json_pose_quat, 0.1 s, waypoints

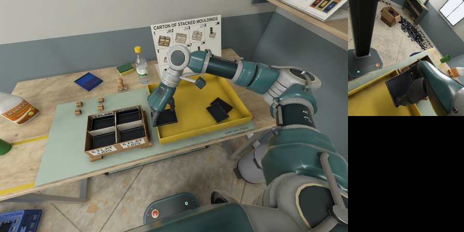R 424 -64 139, 2 -5 -100, -50 86 -5, 54, tips 13 2 126, 11 98 124, 6 43 74, -10 40 66, -21 39 60. Base. Camera 123 -22 579, 55 -15 -83, -26 -97 0
{"arm": {"position": [0.424, -0.064, 0.139], "rotation": [0.003, -0.261, 0.965, -0.025], "gripper": 0.054, "thumb": [0.013, 0.002, 0.126], "index": [0.011, 0.098, 0.124], "middle": [0.006, 0.043, 0.074], "ring": [-0.010, 0.040, 0.066], "little": [-0.021, 0.039, 0.060]}, "base": [0.000, 0.000, 0.000]}

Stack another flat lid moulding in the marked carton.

{"arm": {"position": [0.431, 0.042, 0.138], "rotation": [0.007, -0.261, 0.965, -0.021], "gripper": 0.061, "thumb": [0.014, -0.004, 0.125], "index": [0.010, 0.102, 0.123], "middle": [0.006, 0.043, 0.075], "ring": [-0.010, 0.040, 0.067]}}
